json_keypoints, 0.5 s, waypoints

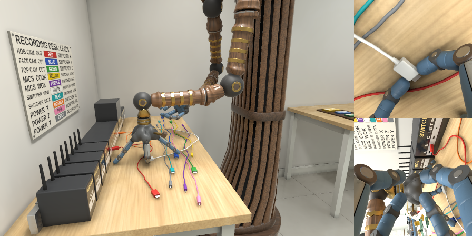R 437 -2 175, 85 50 -16, -45 56 -70, 38, tips 0 -29 179, 29 0 179, 0 29 179, -29 0 179. L 550 248 1, -1 0 -100, -8 100 0, 23, tips 0 21 163, 150 0 154, 0 -21 163, -143 0 161. Base. Camera 535 1170 436, -14 -96 -25, -99 15 -3
{"right": {"points": [334.9, -61.7, 193.9, 450.3, -17.9, 195.3, 424.0, 14.3, 154.9], "thumb": [0.0, -28.8, 178.9], "index": [29.0, 0.2, 178.7], "middle": [-0.3, 28.8, 178.8], "ring": [-28.6, 0.2, 179.1]}, "left": {"points": [551.0, 248.4, 120.5, 548.3, 269.8, 0.5, 551.6, 227.1, 0.5], "thumb": [0.0, 21.0, 162.9], "index": [149.7, -0.2, 153.9], "middle": [-0.4, -21.4, 162.8], "ring": [-142.7, 0.1, 160.5]}, "base": [0.0, 0.0, 0.000]}

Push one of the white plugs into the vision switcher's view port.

{"right": {"points": [335.4, -61.5, 194.6, 450.9, -17.9, 196.2, 425.0, 13.8, 155.3], "thumb": [0.0, -29.5, 178.7], "index": [28.4, 0.2, 178.7], "middle": [-0.3, 30.0, 179.1], "ring": [-29.4, 0.2, 178.3]}, "left": {"points": [549.9, 248.6, 119.2, 548.9, 260.0, -0.8, 550.7, 237.2, -0.8], "thumb": [0.0, 16.1, 160.5], "index": [143.3, -0.2, 160.3], "middle": [-0.3, -14.6, 159.5], "ring": [-143.0, 0.1, 159.7]}, "base": [0.4, 0.1, 0.000]}
